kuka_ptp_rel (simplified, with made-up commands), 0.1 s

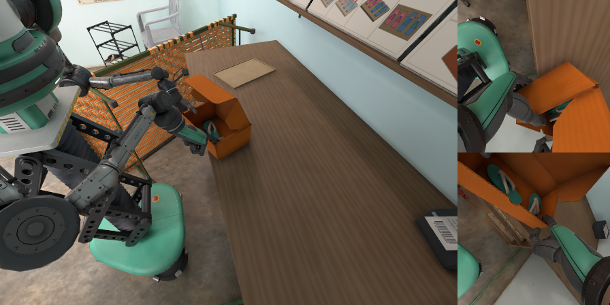R joints 35 44 -63 118 26 -85 48, 381 -131 866, -21 -22 -95, 95 19 -25, 0, tips 38 83 86, 25 149 89, 5 40 64, -10 38 59, -21 38 54. L joints -9 14 -7 109 44 -69 126, 416 89 841, 48 -85 -21, 11 -18 98, 81, tips 14 0 126, 20 -100 126, 4 -92 126, -13 -93 122, -28 -94 108. Torso joints 343. Base. Camera 410 -581 1369, 13 65 -75, 97 -25 -4

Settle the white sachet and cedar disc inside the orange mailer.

R: PTP_REL {A1 -0.19, A2 0.09, A3 -0.08, A4 -0.01, A5 -0.18, A6 0.20, A7 0.08}
R: SET_index({index_x 1.2, index_y -2.0, index_z 1.5})
L: GRIP(66.0)
